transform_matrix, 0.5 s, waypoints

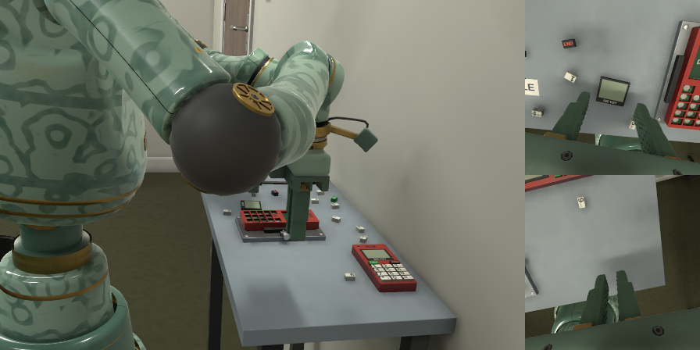R 358 -207 880, 0 0 -100, 1 -100 0, 12. L 355 124 834, 0 0 -100, -11 -99 0, 55. Base. Camera 160 -924 1196, 19 93 -31, 98 -18 6
right matrix: 1.000 0.014 0.003 0.358 0.014 -1.000 -0.003 -0.207 0.003 0.003 -1.000 0.880; gripper: 0.012
left matrix: 0.994 -0.108 0.002 0.355 -0.108 -0.994 0.001 0.124 0.002 -0.002 -1.000 0.834; gripper: 0.055
base: 0.000 0.000 0.000

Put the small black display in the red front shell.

right matrix: 1.000 0.013 0.003 0.358 0.013 -1.000 -0.003 -0.207 0.003 0.003 -1.000 0.879
left matrix: 0.994 -0.108 0.002 0.355 -0.108 -0.994 0.001 0.125 0.001 -0.002 -1.000 0.795
